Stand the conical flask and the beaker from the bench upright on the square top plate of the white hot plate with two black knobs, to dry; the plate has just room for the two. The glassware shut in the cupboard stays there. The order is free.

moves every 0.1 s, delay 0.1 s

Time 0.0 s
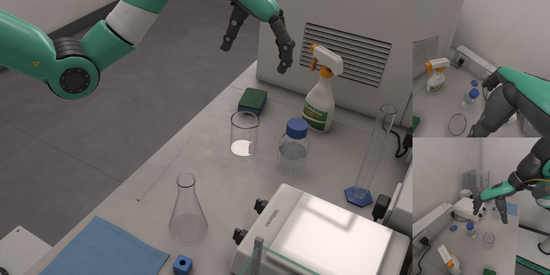C541 R527611451500600500584500446119t521486652i530630654m506630655

hold
R495503499501501499500t500506501i500494501m500494500
R489508498502503497500t500511501i500489501m500488500
R484511497504506493500t500508501i500488500m500488500
R483511496507508490500t500505500i500496500m500495500
R483512496508510489500
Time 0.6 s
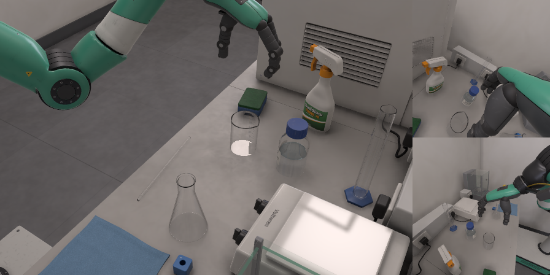C541 R521615449510599506579496439101t521496653i530617655m506618654

R483513497508510489500t500510501i500496501m500497500
R484513497507510489500t500502500i500498500m500498500
R484513497507510489500t500508501i500495500m500497500
R484514497508510489500t500498499i500501499m500499500
R484514497508511488500
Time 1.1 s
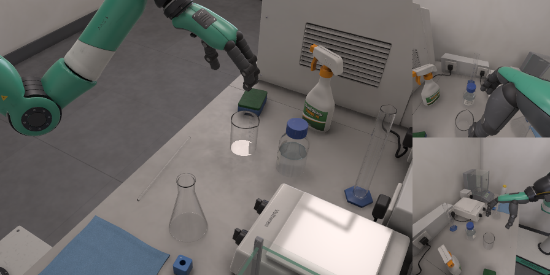C541 R513622448534592517564490424091t522504654i530614655m506616654

R485514498508511488500
R486515498507510489500t500498500i500501500m500501500
R486516498507510489500
R486516498508510489500
R487516499508510489500
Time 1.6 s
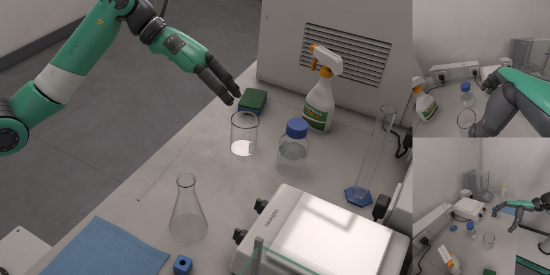C541 R506630447558579521545491411096t521500653i530616654m506616654

R489517499508510488500
R490518500508510488500
R490519500508510489500
R492521500507509489500
R496523500507509490500
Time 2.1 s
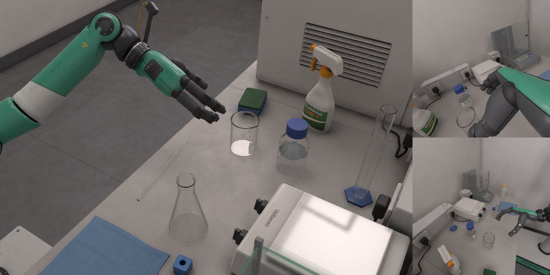C541 R501639447577561519526497403096t521500653i530616654m506617654

R500522501505507493500
R503517501
R503510501
R502504501
hold
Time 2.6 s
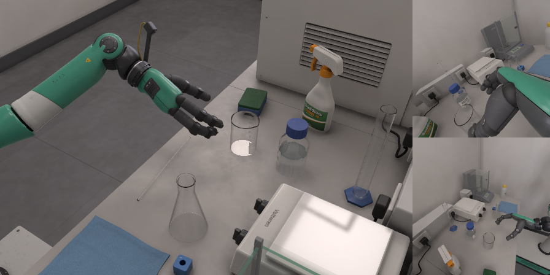C541 R502647447582555516519500402096t521500653i530616654m506617654

hold
R506507501
R514515503
R524522505
R532526507
R532525507501500500500
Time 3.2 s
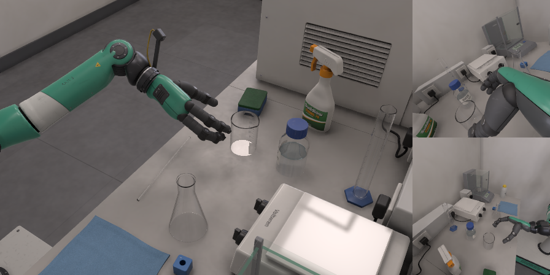C541 R510655449582555516519500402096t521500653i530616654m506617654

R528520506
R522514504
R515509503
R507504501
R502501500
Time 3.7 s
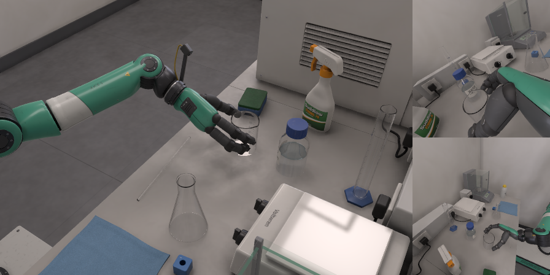C541 R523663452582555516519501402096t521500653i530616654m506617654

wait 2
Rt500506500i500494500m500494500
Rt500511500i500488500m500489500
Rt500512500i500487500m500488500
Rt500511500i500487500m500488500
Rt500510500i500488500m500488500
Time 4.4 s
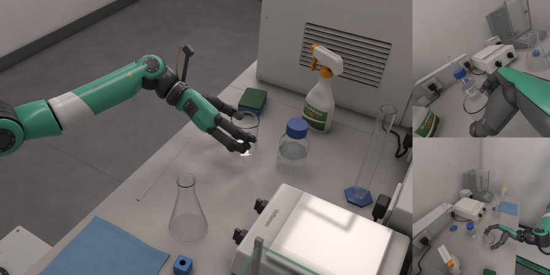C541 R523664452582555517519501402073t522511653i530604654m506605655

Rt500510500i500495500m500489500
Rt500498500i500499500m500500499
Rt500506500i500496500m500500499
Rt500514499i500492499m500498499
Rt501520498i500488499m500495499
Rm500494499
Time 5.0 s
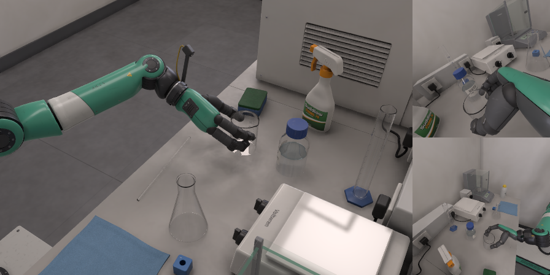C541 R523664452582555517519501402064t521515653i530599655m506599654

Rt501520498i500486498m500492499
Rt501519498
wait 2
R500492500
R499482498
R497472492
R495467483500501500500
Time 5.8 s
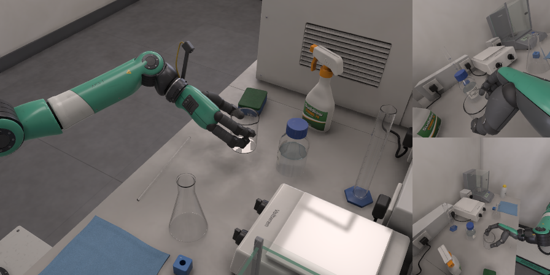C541 R522658451582555517520500402063t521515653i530598654m506598654

R497464473500502500500
R500463466500503500500
R504466460500504499500
R508471457499504499500
R513476456499504500500
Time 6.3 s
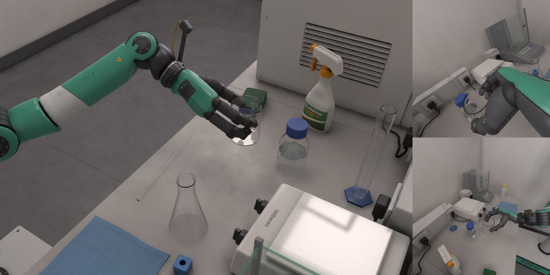C541 R523639433583555513515501401063t521515653i530598654m506598654

R517479455500504500500
R521483454500504499500
R523487454500505499500
R525490455500505500500
R526493455499504500500
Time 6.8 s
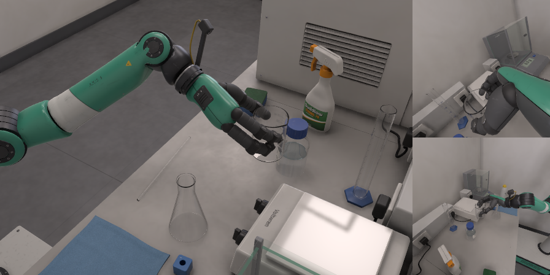C541 R534630407583555507507501400063t521515653i530598654m506598654

R528496456499504500500
R530498457500504500500
R531501459500504499500
R530503461500504499500
R527505466500503500500
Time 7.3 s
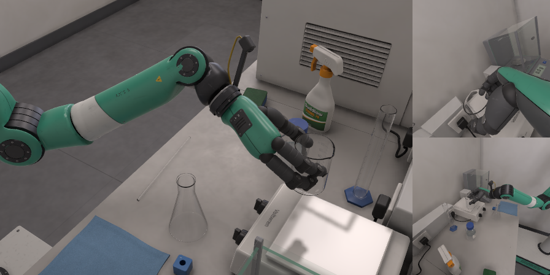C541 R550629383584555501501500400063t521515653i530598654m506598654

R523505472500502500500
R517505480
R512504488
R506502494
hold
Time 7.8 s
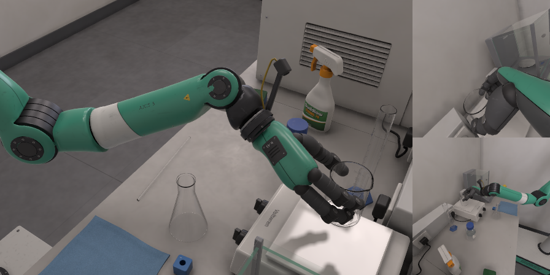C541 R561631370584555499498501400063t521515653i530598654m506598654

R500501501
hold
R501500500
R504501496t502520498
R508504491
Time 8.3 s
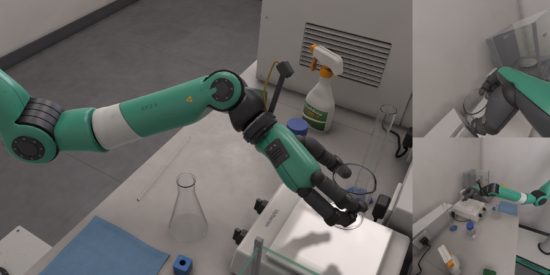C541 R561631370584555499498501400063t521515653i530598654m506598654

R511506488
R512507487
R509509490
R505510494
R502509497
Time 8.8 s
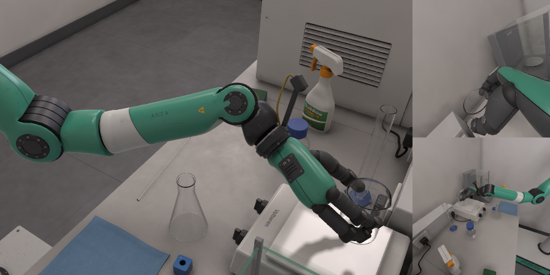C541 R567636364584555499498501400063t521515653i530598654m506598654

R500508499
R499506500
R500504500
hold
hold
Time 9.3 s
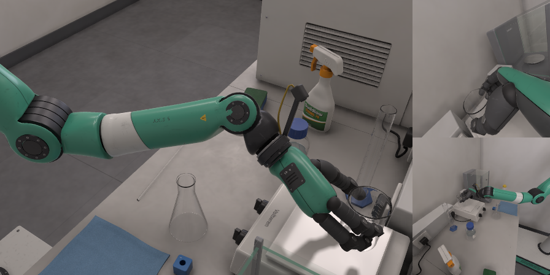C541 R567639364584555499498500400064t522514654i530598655m506598655

Rt501515499i499490499m500495500
R500501500t500505500i500497500m500498500
Rt500499500i500501500m500501500
Rt500499500i500501500
Rt500499500i500502500m500502500
Rt500498500i500502500m500503500
Rt500495500i500506500m500507500
Rt499490500i500511500m500511500
Rt499488500i500514500m500514500
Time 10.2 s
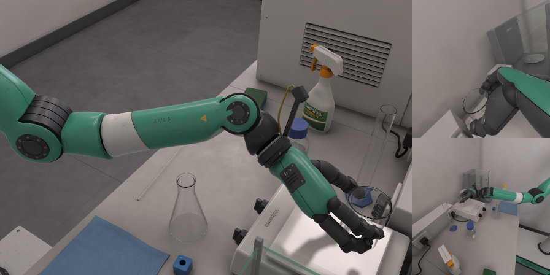C541 R567639364584555499498501400083t522505654i530609655m506608655

R496497500
R489492500t500496500
R481486500
R473482501
R466480503
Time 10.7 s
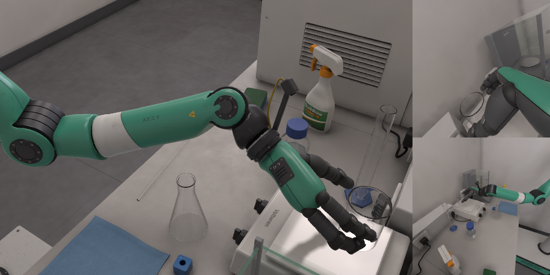C541 R559634364584555499498501400097t521499654i530616655m506616655

R460479506500501500500
R455483510
R453489514499502501500
R452495516
R452498517500502501500
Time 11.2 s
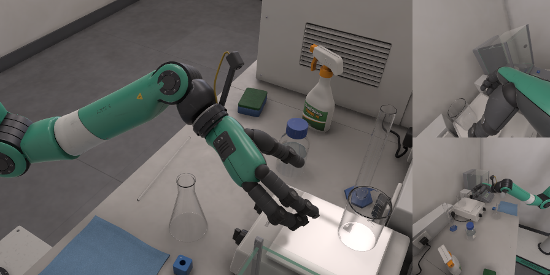C541 R531626371583556496495500400097t521499654i530616655m506616655

R452500517
R452502518500502501500
R452503518500502501500
R453504517500502501500
R452505517500502501500
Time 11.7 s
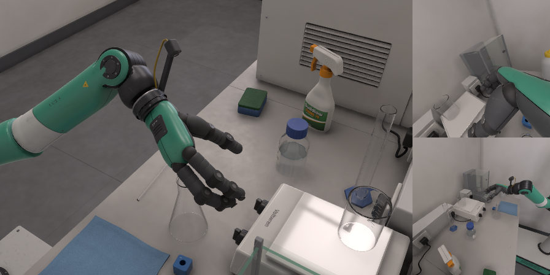C541 R507627379582556493492500400097t521499654i530616655m506616655

R452505518500502501500
R453506517500502501500
R455508516500502501500
R459508515
R466508513
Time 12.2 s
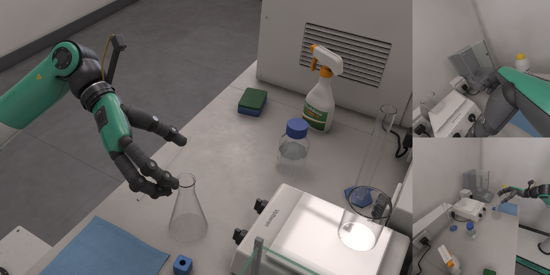C541 R481630388582557490488499401097t521499654i530616655m506616655

R475509510
R485509507
R493507504
R498504501
hold
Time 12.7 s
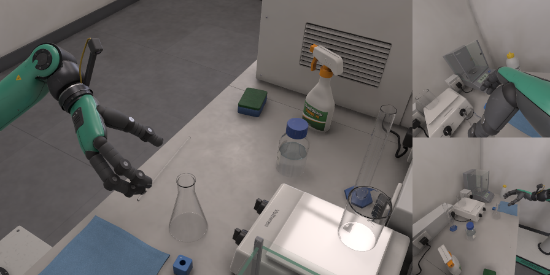C541 R473634391581557490489499401097t521499654i530616655m506616655

R500500500
Rt500499500m500499500
R503504500t500504500i500494500m500494500
R508510499t500510500i500488500m500488500
R515516498501501501500i500488500m500488500
R523521497t500509500i500488500m500488500
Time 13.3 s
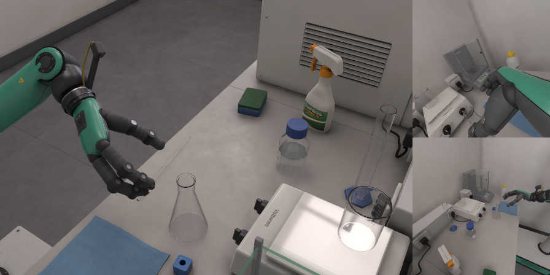C541 R476637391581558490488500401082t521505654i530607655m506608655

R525522497t500509500i500495500m500495500
R523519497t500509500i500496500m500496500
R519514497t500502500i500497500
R514510498i500498500
R508506500t500500499
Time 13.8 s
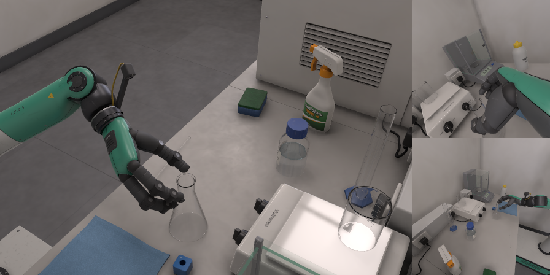C541 R488647389581558490488500401063t522515654i530598655m506599655

R503502500t500508499i500495499m500497499
Rt500502500i500501500m500499500
Rt500501500
Rt500499500i500500501
Rt500506500i500492500m500494500
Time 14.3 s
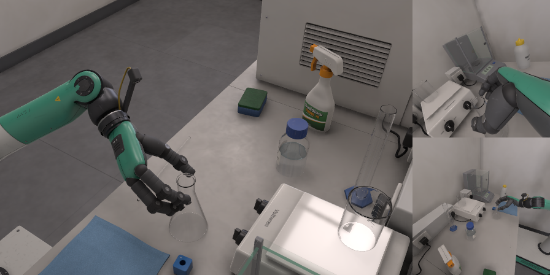C541 R489648389581558490488500401059t521518653i530598655m506598655

Rt500512500i500488500m500488500
Rt500512500i500487500m500488500
Rt500510500i500487500m500488500
Rt500509500i500492500m500488500
Rt500497500i500499499m500495500
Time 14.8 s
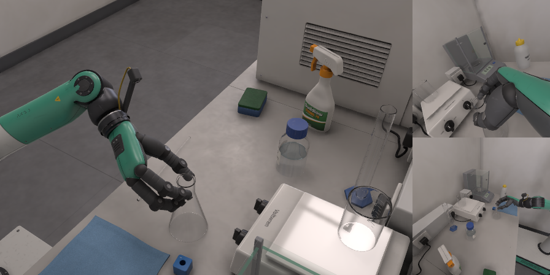C541 R489648389581558490488500401031t521530654i530582656m506581655

Rt500503499i500495498m500500499
Rt501512497i499490497m500499498
Rt501520495i499487497m500497498
Rt501520495i499487497m500495498
Ri500486496
